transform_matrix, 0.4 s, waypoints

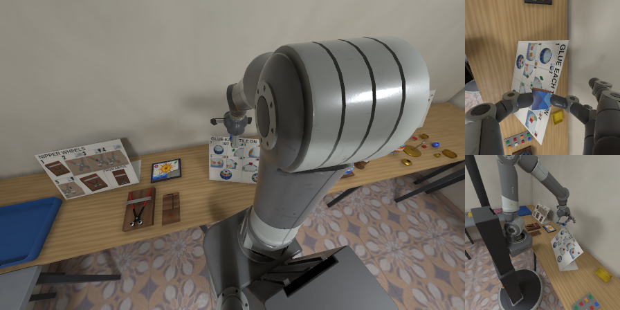R 496 -102 373, 31 -4 -95, 89 -34 30, 28, tips 0 -28 158, 30 96 176, 0 23 160, -30 94 176. Base. Head -25 53. Camera 8 125 922, 55 -26 -79, -42 -91 0
matrix: 0.330 0.891 0.311 0.496 0.941 -0.336 -0.035 -0.102 0.073 0.304 -0.950 0.373; gripper: 0.028; thumb: 0.000 -0.028 0.158; index: 0.030 0.096 0.176; middle: 0.000 0.023 0.160; ring: -0.030 0.094 0.176
base: 0.000 0.000 0.000
head: -0.436 0.917

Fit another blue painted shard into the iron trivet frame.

matrix: 0.212 0.925 0.316 0.563 0.961 -0.257 0.106 0.049 0.179 0.281 -0.943 0.354; gripper: 0.013; thumb: 0.000 -0.018 0.154; index: 0.030 0.095 0.176; middle: 0.000 0.008 0.153
head: -0.434 0.917
